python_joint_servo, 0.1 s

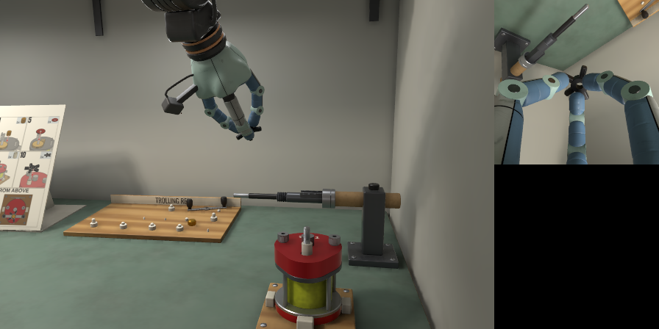R joints 5 12 113 5 8 -42, 565 -48 237, 61 -5 -79, 67 55 49, 17, tips 0 -18 146, 14 8 145, -13 8 146. Torso joints 248. Base. Camera -31 -373 309, 86 47 -20, 47 -88 -3
arm.servo_j([0.085, 0.206, 1.969, 0.087, 0.148, -0.732])
arm.gripper.move(0.017)
arm.move_thumb(0.000, -0.018, 0.146)
arm.move_index(0.014, 0.008, 0.145)
arm.move_middle(-0.013, 0.008, 0.146)
torso.move(0.248)
base.move(0.000, 0.000, 0.000)

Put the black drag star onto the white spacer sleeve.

arm.servo_j([0.169, 0.143, 2.022, -0.003, 0.226, -0.692])
arm.gripper.move(0.002)
arm.move_thumb(0.000, -0.013, 0.144)
arm.move_index(0.009, 0.005, 0.142)
arm.move_middle(-0.007, 0.004, 0.143)
